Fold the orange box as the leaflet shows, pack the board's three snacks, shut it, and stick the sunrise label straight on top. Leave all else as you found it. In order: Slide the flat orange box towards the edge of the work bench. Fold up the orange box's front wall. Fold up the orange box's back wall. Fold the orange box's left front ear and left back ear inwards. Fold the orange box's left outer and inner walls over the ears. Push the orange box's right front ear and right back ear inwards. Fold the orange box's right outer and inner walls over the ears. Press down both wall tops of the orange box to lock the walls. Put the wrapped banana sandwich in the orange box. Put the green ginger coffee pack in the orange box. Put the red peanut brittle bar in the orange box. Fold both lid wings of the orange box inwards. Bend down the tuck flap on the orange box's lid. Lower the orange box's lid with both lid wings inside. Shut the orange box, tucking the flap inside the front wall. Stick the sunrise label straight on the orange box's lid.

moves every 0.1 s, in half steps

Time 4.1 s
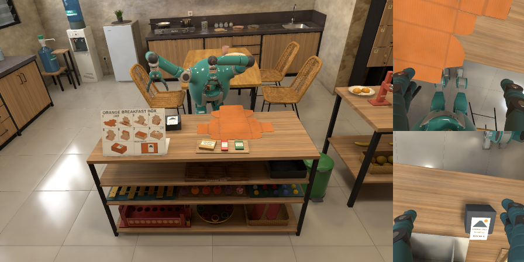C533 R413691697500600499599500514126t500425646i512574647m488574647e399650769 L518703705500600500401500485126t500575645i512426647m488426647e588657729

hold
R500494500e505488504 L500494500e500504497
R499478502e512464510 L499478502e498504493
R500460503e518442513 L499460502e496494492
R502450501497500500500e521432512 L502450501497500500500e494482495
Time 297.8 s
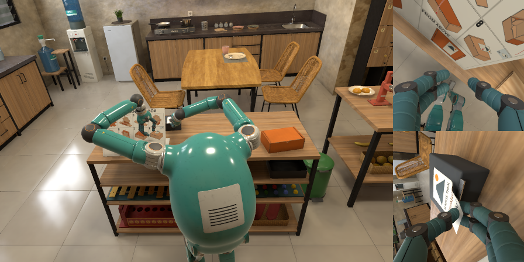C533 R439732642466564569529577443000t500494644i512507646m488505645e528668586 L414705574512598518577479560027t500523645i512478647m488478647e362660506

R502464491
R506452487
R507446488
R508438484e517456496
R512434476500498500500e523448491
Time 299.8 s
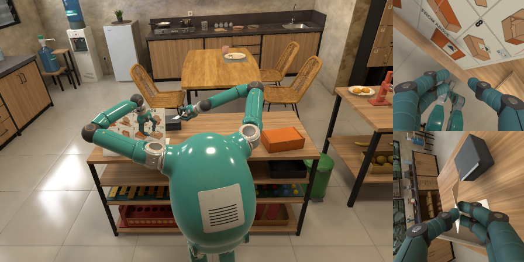C533 R459704615430553549552584483000t500494644i512506646m488505645e571649582 L414705575513598518577479560027t500523645i512478647m488478647e362660506

B498493496
R503500500 B498490494
B497487492
B496484490
B496482489
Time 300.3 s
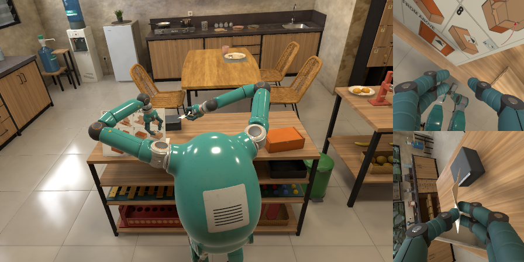C533 R470704616432553551551584481000t500494644i512506646m488505645e580649580 L424705577513598518579479558027t500523645i512478647m488478647e369660509

B495480488
B495477486
B494474484
B493472483
B493471482
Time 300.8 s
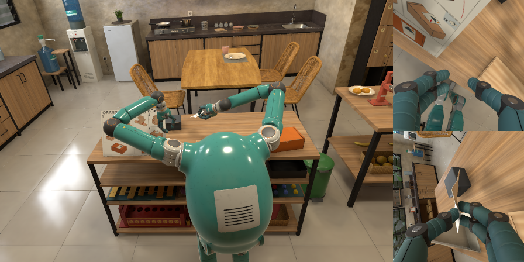C533 R490704617435553554550584478000t500494644i512506646m488505645e599649575 L442705581514598517582479554027t500523645i512478647m488478647e385660516

B493469481
B492467480
B491466479
B491465478
B491463478
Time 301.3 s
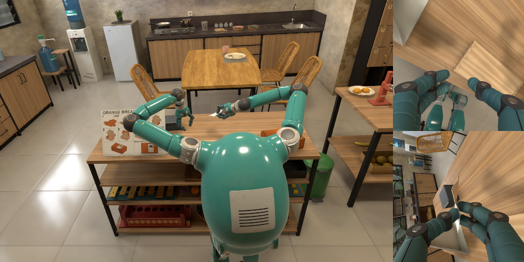C533 R520704616439553559548584475000t500494644i512506646m488505645e625649566 L469705584515598516586479547027t500523645i512478647m488478647e407660524

B491462477
B491462477
B491461476
B490461476
B490461476
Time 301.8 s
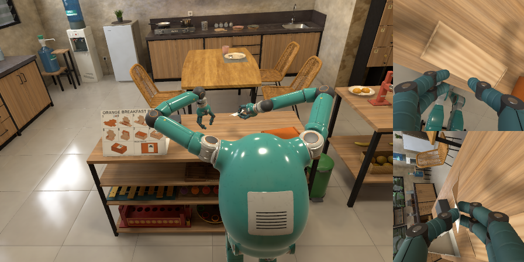C533 R554704613444553564546584470000t500494644i512506646m488505645e655649553 L501705585516598514589479539027t500523645i512478647m488478647e434660531

B491461476
B491462477
B491463477
B491463477
B491464478
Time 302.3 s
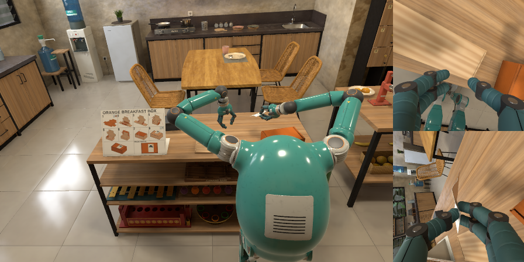C533 R588704607450553569543584466000t500494644i512506646m488505645e683649538 L532705584518598513593479531027t500523645i512478647m488478647e461660536

B491465479
B492467480
B493468481
Ri500479488m500483491 B493470482
B493472483
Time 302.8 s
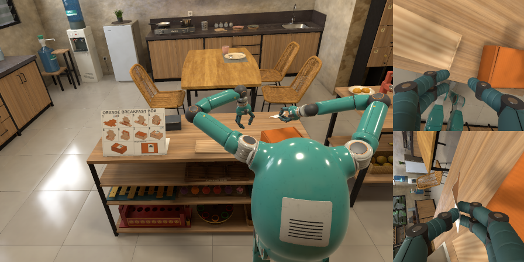C533 R619704598456553573540584463000t500494644i512506646m488505645e706649523 L561705580519598511595479523027t500523645i512478647m488478647e484660538

B494474484
B494476485
B495479487
B496482489
B496484490
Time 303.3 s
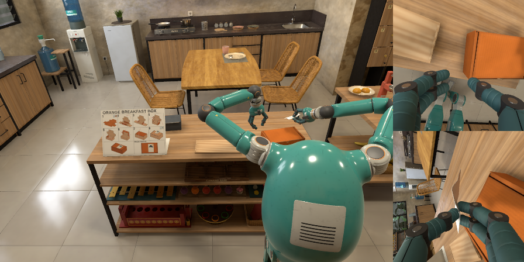C533 R637704592460553575538584461000t500494644i512506645m488505645e721649512 L579705577519598511596479519027t500523645i512478647m488478647e500660539

B497487492
B498489494
B498492495
B499495497
hold
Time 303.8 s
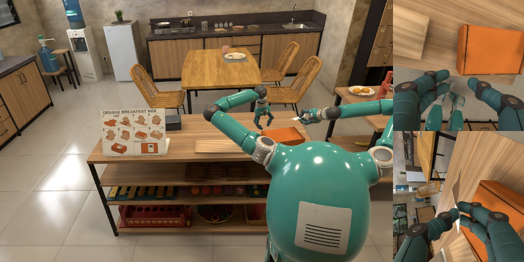C533 R644704589462553576537584460000t500494644i512506645m488505645e727649507 L586705575519598510596479517027t500523645i512478647m488478647e507660539

hold
hold
hold
hold
R466506490 L494520523
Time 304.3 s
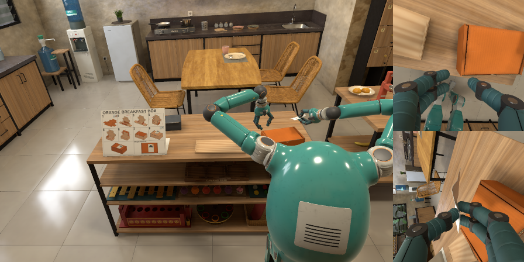C533 R643704589462553576537584460000t500494644i512506645m488505645e727649507 L585706576520598510596479517027t500523645i512478647m488478647e507660539

R432514482 L487540547500502500500
R417518481500502500500e448512547 L484548557
R423516483e443506544 L485544553
R455508489 L493526530
R485502496 L498508509
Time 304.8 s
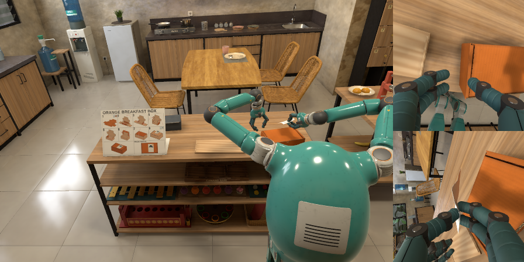C533 R626708585462553576536584460000t500494644i512506645m488505645e716652517 L582716587520598510596479516027t500523645i512478647m488478647e508664541

hold
hold
R502524494 L541502516498500506500
R502548488 L581504531494500513500
R505556488 L601508537493500515500
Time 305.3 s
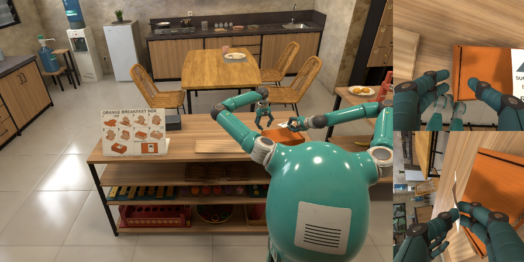C533 R626714583462553576536584460000t500494644i512506645m488505645e716656518 L593716591514599507598486516028t500523645i512478647m488478647e518666549

R503548490501498498500e502532510 L599506538493500515500
R499538489500498497500e498518509 L596506535493500515500
R499528492496500499500 L593506533494500513500
R501524493493502499500 L584516528495500512500
R502522491490502500500 L570526522498500509500
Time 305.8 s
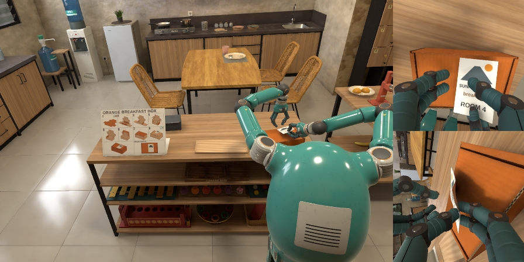C533 R627723581463556574537582457000t500494644i512506645m488505645e716662520 L618720600501600500599499517028t500523645i512478647m488478647e550668563

R502520491484500497500 L552538512499500504500
R501516493481500497500 L536546504e533518504
R498508496488500498500 L518540500e512514502
R498502499496500499500 L506528499e502510501
L501522498
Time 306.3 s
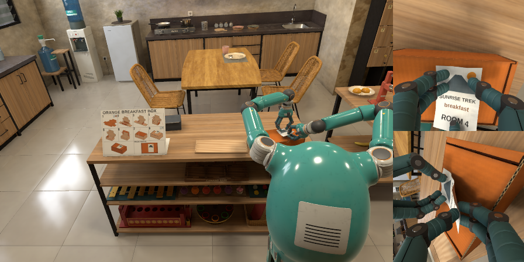C533 R627726579464563568539577449000t500494644i512506645m488505645e715660521 L624729601500600500599500517028t500523645i512478647m488478647e560672564

L500520500
L498516499
L496512499
R500502503493500499500 L497496497t500502502
R499504504487502497500 L498482493t500503502
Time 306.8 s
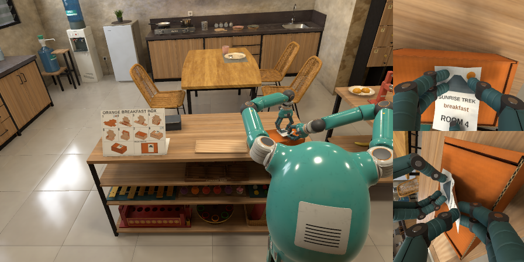C533 R627727580464566566539575446000t500494644i512506645m488505645e714659520 L624729601500600500599500517028t500523645i512478647m488478647e559673564

R499504504484502497500e479468501 L504478470493500499500
R499504504484500497500 L508486450486500498500t500500499
R499502504491500498500 L505504460t500499500
L503522484496500499500
L500528497
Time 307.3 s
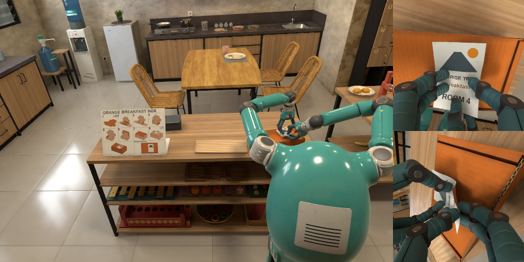C533 R627728580466572560540569440000t500494644i512506645m488505645e711654521 L626729593501600494599500517028t500523646i512478647m488478647e558673564

R500498500 L500526500
L498520499
Lt500501500
Lt500502500
hold
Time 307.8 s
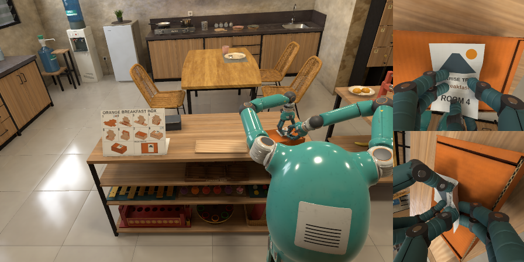C533 R627728580466572560540569440000t500494644i512506646m488505645e711654521 L626730592502600494599499517027t500522644i512478646m488478647e558673564

Lt500502501
L497518500
Rt500520489i500483492m500487494
R496494502497500500500t500507497i500494498m500496498 Lt500502502
R495490506t500499500i500501500m500501500
R494490508496500499500t500498500i500502500m500502500 Lt500503502
R493490505496500499500t500497499i500502499m500504500 Li500500501
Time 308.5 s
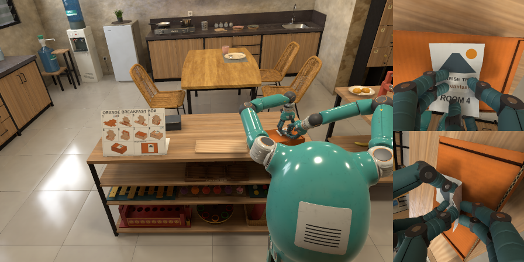C533 R627727581467574559539568438000t500492645i512510647m488506646e709652521 L626730592502600494599499517027t500522645i512478646m488478647e558673564

R495494496493498499500t500496500i500502499m500505500
R497498487490498500500t500494500i500503499m500508500
R498498480490500500500t500494501i500503499m500507500 Lt500504502
R500496474491500498500i500502499m500505499
R501494464493498499500m500503499 Li500500501
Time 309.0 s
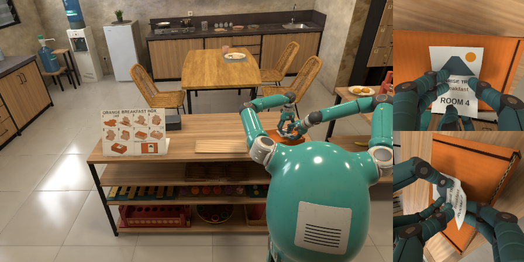C533 R627726578468578553541562433014t500485645i512516647m488516647e709650520 L626730592502600494599499517028t500524646i512479646m488478647e558673564

R504492461494500501500
R503496474t500499500m500499500e505486491
Ri500499500m500498500 Li500497502
Lt500499500i500496502
hold
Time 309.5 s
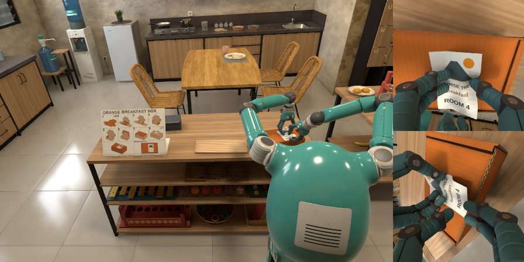C533 R627725573468579552540561432014t500484645i512515646m488516646e710647518 L626730592502600494599499517029t500525647i512480646m488478647e558673564

Li500495502
Lt500499499
R500500503 Lt500498499i500494502
hold
Li500493503
Lt500497500
Lt500497499i500493503
Lt500496499i500492503
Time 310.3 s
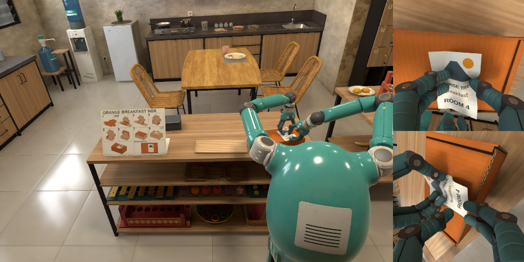C533 R627725573468579552540561432014t500484645i512515646m488515646e710647518 L626730592502600494599499517029t500525646i512480646m488478647e558673564

L495516503497502500500
L495516506497504500500
L496516507499506502500i500491503
L495516509499508502500t500498500
L495516509497508500500
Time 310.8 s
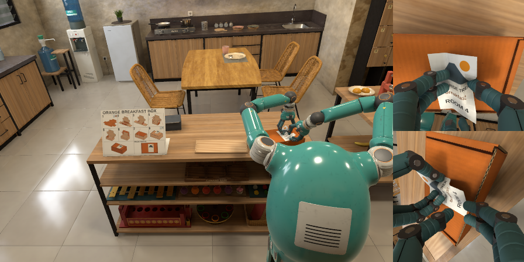C533 R627725573468579552540561432014t500484645i512515646m488515646e710647518 L626730593500600494599500512026t500522645i512479646m488478647e559673564

L496516507498508499500t500500501
L498516509498508499500t500501501i500492504
L498516509498508499500t500502500
L498516509498506499500
hold
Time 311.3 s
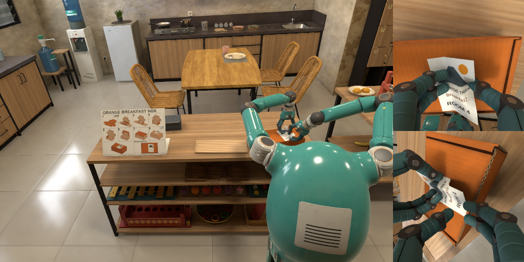C533 R627725573468579552540561432014t500484645i512515646m488515646e710647518 L626730594500600494600500506028t500523646i512477647m488478647e560673564

hold
hold
Li500494503
L499512502
L500508500
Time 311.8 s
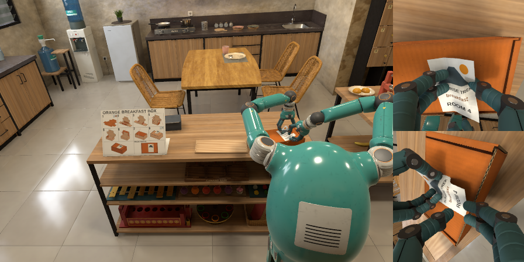C533 R627725573468579552540561432014t500484645i512515646m488515646e710647518 L626730595500600494600500506029t500523645i512477647m488478647e560673564

L500504500
L498500499i500495502
R499500502 L498494499
L498488499i500497500
L500484500i500501499
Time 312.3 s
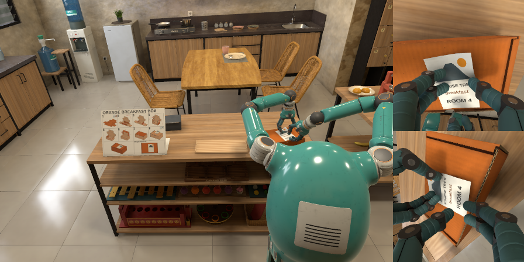C533 R627725573468579552540561432014t500484645i512515646m488515646e710647518 L626728595500600493600500505031t500523645i512473649m488478647e560673564

L500484500i500505498
L500490500i500505498
hold
hold
L493504505500488503500
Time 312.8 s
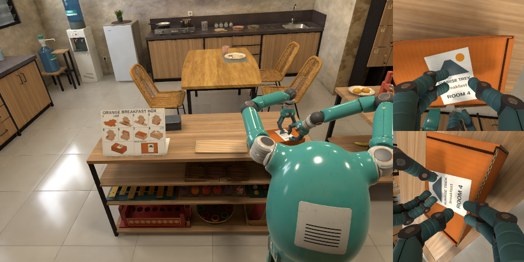C533 R627725573468579552540561432014t500484645i512515646m488515646e710647518 L626726594501600493600500505028t500523645i512478647m488478647e560672564

L490506509503474505500
L487508510506470505500
L487508510505470504500
L488510508503474503500
L491512508503480503500
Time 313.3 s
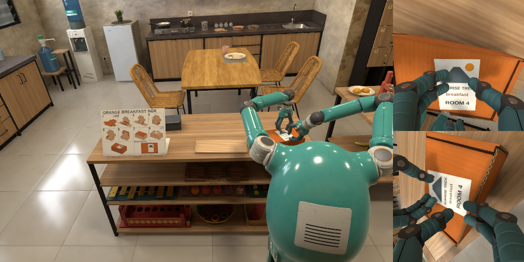C533 R627725573468579552540561432014t500484645i512515646m488515646e710647518 L623727597498600496596503529028t500523645i512478647m488478647e558672564

L495514503502488501500
L499516502
hold
L500506500499502502500
L503506500499506502500
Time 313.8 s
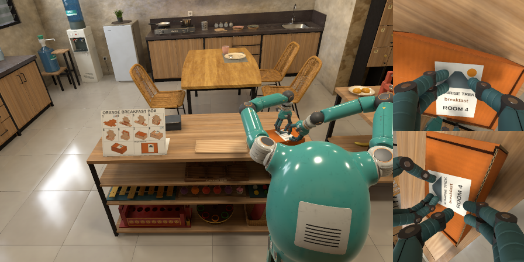C533 R627725573468579552540561432014t500484645i512515646m488515646e710647518 L622730598498600497593503535028t500523645i512478647m488478647e558673564

L504506501499512502500t500501501
L507506501500516500500
L509506502500516500500
L510506500499516502500t500504502
L510506500499516502500
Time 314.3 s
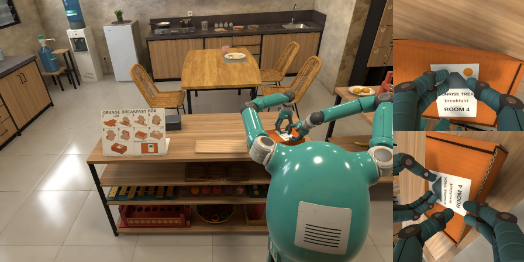C533 R627725573468579552540561432014t500484645i512515646m488515646e710647518 L623730598497600498597503524025t500520645i512477647m488478647e560673564

L509506502500514500500t500505502
L509506502500514500500t500506502
Lt500507502
Lt500508502
hold
Lt500509502
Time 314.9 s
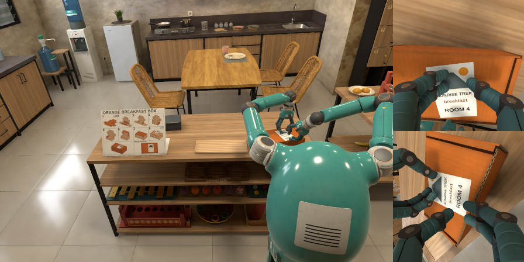C533 R627725573468579552540561432014t500484645i512515646m488515646e710647518 L625730599497600498599503516026t500521645i512478647m488478647e561673564

hold
L503508500t500508502
L503512500t500508502
L503516500
L503518500499502502500
L504518501499506502500
L507518501499510502500
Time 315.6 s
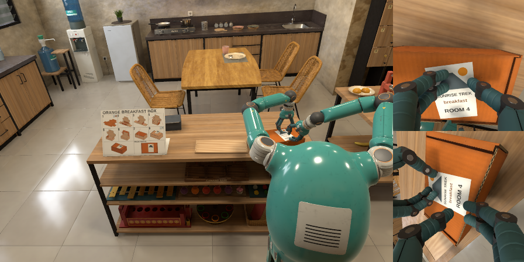C533 R627725573468579552540561432014t500484645i512515646m488515646e710647518 L625730599497600499599503514027t500522645i512477647m488478647e561673564

L510518500499510502500t500509503
L512518502497510500500
L512518502497512500500t500509503
L512518502497512500500i500503500
L513518503497510500500t500510503i500504500
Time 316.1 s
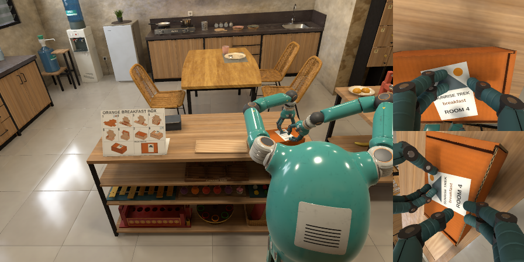C533 R627725573468579552540561432014t500484645i512515646m488515646e710647518 L627730599497600499600503505028t500522645i512476647m488478647e563673564

L514518502497510500500
L510518500t500511503i500505500
L506518499499504502500
Lt500512503
Li500504500
L504514498t500513503
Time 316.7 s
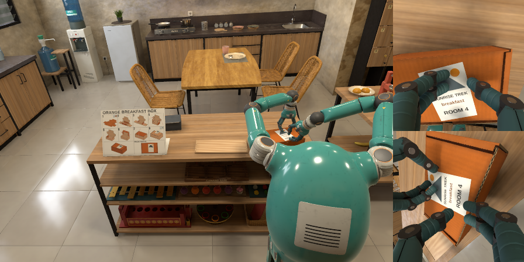C533 R627725573468579552540561432014t500484645i512515646m488515646e710647518 L628730600497600499600503502026t500521645i512479647m488478647e565673564

L503498500
L497482497497500500500i500501500
L473480495498496499500t500508501i500498500
R500500500498500499500t500497500i500502500m500502500 L445488491501490498500t500495499i500497500
R498498506489506494500 L426498488503486497500t500491498
